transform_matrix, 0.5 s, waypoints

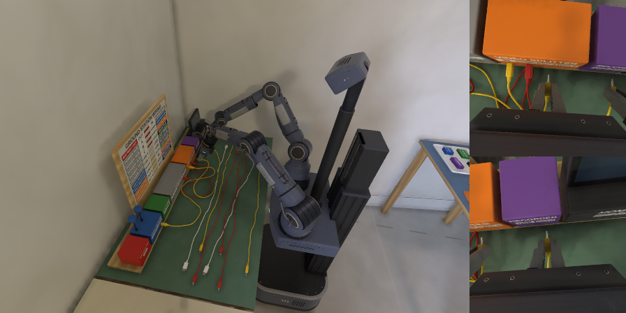R 605 -302 51, 42 0 -91, -1 -100 -1, 10. L 604 -177 54, 41 -1 -91, -1 -100 0, 10. Base. Camera 252 860 988, 11 -76 -65, -98 -18 4
right matrix: 0.906 -0.009 0.424 0.605 -0.012 -1.000 0.004 -0.302 0.424 -0.008 -0.906 0.051; gripper: 0.010
left matrix: 0.910 -0.007 0.415 0.604 -0.004 -1.000 -0.007 -0.177 0.415 0.005 -0.910 0.054; gripper: 0.010
base: 0.000 0.000 0.000

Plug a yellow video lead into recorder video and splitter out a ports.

right matrix: 0.905 -0.009 0.425 0.606 -0.008 -1.000 -0.003 -0.302 0.425 -0.001 -0.905 0.050; gripper: 0.000
left matrix: 0.909 -0.006 0.417 0.606 -0.003 -1.000 -0.009 -0.177 0.417 0.007 -0.909 0.052; gripper: 0.000
